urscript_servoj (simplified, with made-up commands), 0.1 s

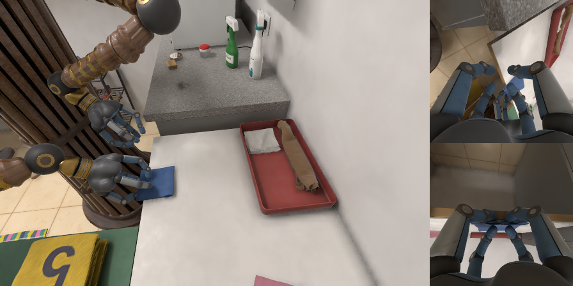R joints 91 69 -140 142 8 -46 0, 453 -192 827, 57 38 -73, 4 88 48, 36, tips 0 -29 175, 25 0 174, 0 26 174, -27 0 174. L joints -19 88 -130 138 49 -107 35, 337 -49 883, 67 6 -74, 47 74 48, 45, tips 0 33 179, 33 0 179, 0 -32 179, -32 0 179. Torso joints 346. Base. Camera 834 -444 1419, -26 62 -74, 94 33 -5
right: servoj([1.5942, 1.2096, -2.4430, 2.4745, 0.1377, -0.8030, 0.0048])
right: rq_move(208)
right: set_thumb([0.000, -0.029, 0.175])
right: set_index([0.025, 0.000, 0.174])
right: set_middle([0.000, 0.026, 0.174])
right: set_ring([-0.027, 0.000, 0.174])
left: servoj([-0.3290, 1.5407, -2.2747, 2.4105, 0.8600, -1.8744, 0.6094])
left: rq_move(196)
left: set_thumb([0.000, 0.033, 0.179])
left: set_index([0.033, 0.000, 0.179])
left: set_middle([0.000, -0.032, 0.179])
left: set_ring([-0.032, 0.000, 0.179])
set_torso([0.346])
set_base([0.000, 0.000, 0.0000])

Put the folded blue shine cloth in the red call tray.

right: servoj([1.5997, 1.2133, -2.4421, 2.4806, 0.1411, -0.8028, 0.0001])
right: rq_move(249)
right: set_thumb([0.000, -0.015, 0.170])
right: set_index([0.007, 0.000, 0.165])
right: set_middle([0.000, 0.008, 0.165])
right: set_ring([-0.009, 0.000, 0.165])
left: servoj([-0.3282, 1.5422, -2.2731, 2.4121, 0.8615, -1.8746, 0.6091])
left: rq_move(195)
left: set_middle([0.000, -0.033, 0.179])
left: set_ring([-0.033, 0.000, 0.179])
set_torso([0.345])
set_base([0.000, 0.000, -0.0003])
